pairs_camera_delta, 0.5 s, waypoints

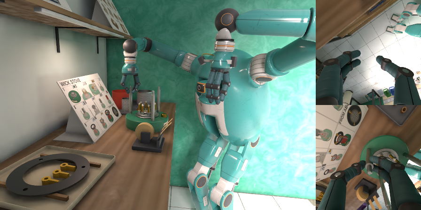R -150 -78 1098, -3 97 24, 86 -9 50, 7, tips 0 -13 145, 12 11 146, -12 11 146. L 198 -24 658, -4 97 23, 67 -14 73, 35, tips 0 27 145, 12 -25 146, -12 -25 147. Base. Camera 386, 4 -97 -24

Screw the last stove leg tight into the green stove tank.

R: position x=+1 y=+0 z=+1 rotation rx=-2.1 ry=+58.6 rz=+14.7 grip=-7 thumb thumb_x=+0 thumb_y=+22 thumb_z=-12 index index_x=+0 index_y=-16 index_z=-8 middle middle_x=+0 middle_y=-17 middle_z=-8 | L: position x=+0 y=+0 z=+0 grip=+1 thumb thumb_x=+0 thumb_y=+0 thumb_z=+0 index index_x=+0 index_y=+1 index_z=+0 middle middle_x=+0 middle_y=+0 middle_z=+0 | base forward=+0 left=+0 turn_left=+0.0
